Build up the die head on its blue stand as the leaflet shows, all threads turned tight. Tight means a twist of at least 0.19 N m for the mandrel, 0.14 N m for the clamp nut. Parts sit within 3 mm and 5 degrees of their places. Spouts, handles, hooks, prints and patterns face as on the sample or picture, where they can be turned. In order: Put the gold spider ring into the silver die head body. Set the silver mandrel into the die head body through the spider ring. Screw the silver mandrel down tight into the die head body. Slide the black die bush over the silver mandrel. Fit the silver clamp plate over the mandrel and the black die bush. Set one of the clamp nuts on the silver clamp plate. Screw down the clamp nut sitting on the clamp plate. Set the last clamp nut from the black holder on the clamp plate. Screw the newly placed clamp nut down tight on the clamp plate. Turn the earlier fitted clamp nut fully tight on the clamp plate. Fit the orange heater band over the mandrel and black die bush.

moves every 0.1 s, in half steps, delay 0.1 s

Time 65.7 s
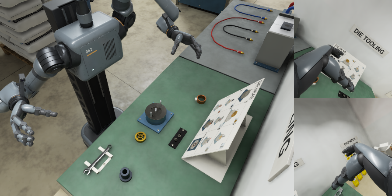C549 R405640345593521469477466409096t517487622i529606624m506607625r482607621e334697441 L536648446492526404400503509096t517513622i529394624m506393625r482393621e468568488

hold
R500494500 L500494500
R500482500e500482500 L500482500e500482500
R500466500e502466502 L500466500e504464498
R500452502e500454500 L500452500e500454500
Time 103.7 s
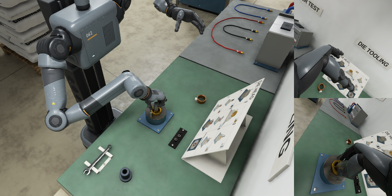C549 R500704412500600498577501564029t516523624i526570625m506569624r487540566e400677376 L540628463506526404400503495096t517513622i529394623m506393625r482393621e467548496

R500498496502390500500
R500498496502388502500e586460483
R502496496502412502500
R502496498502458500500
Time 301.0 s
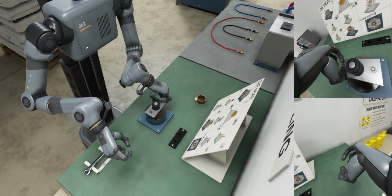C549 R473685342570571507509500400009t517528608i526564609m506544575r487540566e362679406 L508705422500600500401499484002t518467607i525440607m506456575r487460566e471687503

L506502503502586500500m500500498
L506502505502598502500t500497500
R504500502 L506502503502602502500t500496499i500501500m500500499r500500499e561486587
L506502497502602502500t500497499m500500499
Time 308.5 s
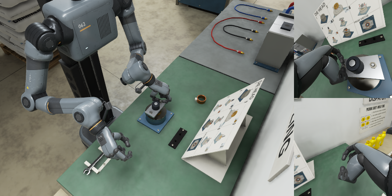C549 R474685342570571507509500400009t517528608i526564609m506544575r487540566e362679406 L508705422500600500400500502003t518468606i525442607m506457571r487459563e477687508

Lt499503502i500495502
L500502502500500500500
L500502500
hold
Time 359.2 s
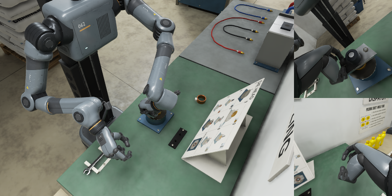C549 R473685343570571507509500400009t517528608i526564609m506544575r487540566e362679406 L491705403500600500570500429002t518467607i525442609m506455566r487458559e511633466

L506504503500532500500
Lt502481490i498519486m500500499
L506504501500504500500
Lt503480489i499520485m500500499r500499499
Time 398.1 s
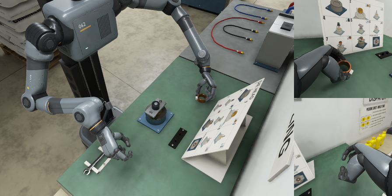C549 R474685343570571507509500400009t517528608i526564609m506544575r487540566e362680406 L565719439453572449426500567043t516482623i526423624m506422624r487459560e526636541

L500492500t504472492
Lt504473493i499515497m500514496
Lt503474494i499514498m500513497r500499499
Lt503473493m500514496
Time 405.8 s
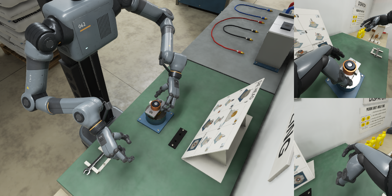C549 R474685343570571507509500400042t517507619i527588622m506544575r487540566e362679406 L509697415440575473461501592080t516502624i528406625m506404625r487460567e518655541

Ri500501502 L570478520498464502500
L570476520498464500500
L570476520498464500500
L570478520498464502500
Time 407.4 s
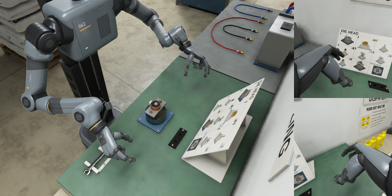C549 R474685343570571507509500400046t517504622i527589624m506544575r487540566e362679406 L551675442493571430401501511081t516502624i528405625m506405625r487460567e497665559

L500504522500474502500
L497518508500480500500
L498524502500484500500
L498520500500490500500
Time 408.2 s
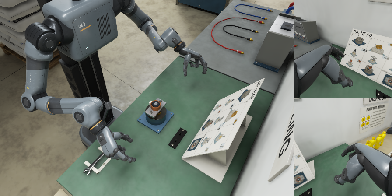C549 R474685343570571507509500400046t517504622i527589624m506544575r487540566e362679406 L551678446508571430401500489081t516502624i528405625m506405625r487460567e488672557

hold
hold
hold
hold
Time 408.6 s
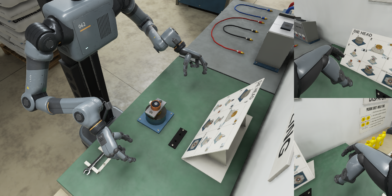C549 R474685343570571507509500400046t517504622i527589624m506544575r487540566e362679406 L551678446508571430401500489081t516502624i528405625m506405625r487460567e489672557

hold
hold
hold
hold
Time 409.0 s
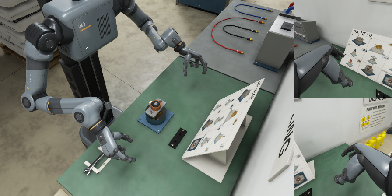C549 R474685343570571507509500400046t517504622i527589624m506544575r487540566e362679406 L551678446508571430401500489081t516502624i528405625m506405625r487460567e489672557

done
